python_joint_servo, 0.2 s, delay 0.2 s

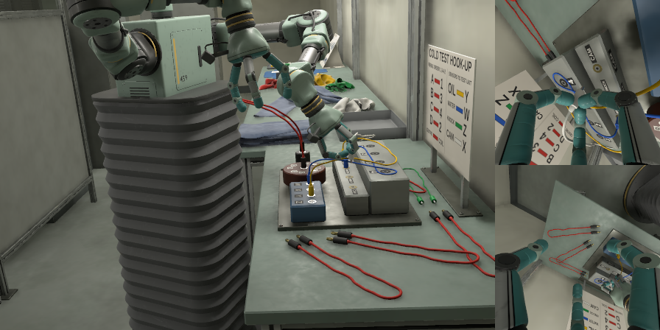R joints 127 54 -113 116 128 -99 -21, 476 -292 365, 26 -4 -97, -32 94 -13, 100, tips 0 -58 147, 50 29 147, -50 29 146. L joints 95 4 -116 95 89 -97 154, 573 15 163, 54 23 -81, -73 -35 -58, 9, tips 0 10 129, 12 -7 131, -13 -3 131. Torso joints 454. Base. Camera 971 -1270 561, -46 84 -29, 88 46 -8
right.servo_j([2.221, 0.948, -1.974, 2.025, 2.241, -1.729, -0.372])
right.gripper.move(0.100)
right.move_thumb(0.000, -0.058, 0.147)
right.move_index(0.050, 0.029, 0.147)
right.move_middle(-0.050, 0.029, 0.146)
left.servo_j([1.658, 0.065, -2.029, 1.652, 1.551, -1.685, 2.686])
left.gripper.move(0.009)
left.move_thumb(0.000, 0.010, 0.129)
left.move_index(0.012, -0.007, 0.131)
left.move_middle(-0.013, -0.003, 0.131)
torso.move(0.454)
base.move(0.000, 0.000, 0.000)

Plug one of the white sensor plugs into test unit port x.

right.servo_j([2.221, 0.948, -1.974, 2.026, 2.241, -1.729, -0.371])
left.servo_j([1.543, 0.012, -2.083, 1.556, 1.427, -1.669, 2.698])
left.gripper.move(0.000)
left.move_thumb(0.000, 0.010, 0.130)
left.move_index(0.000, -0.002, 0.122)
left.move_middle(0.000, -0.003, 0.123)
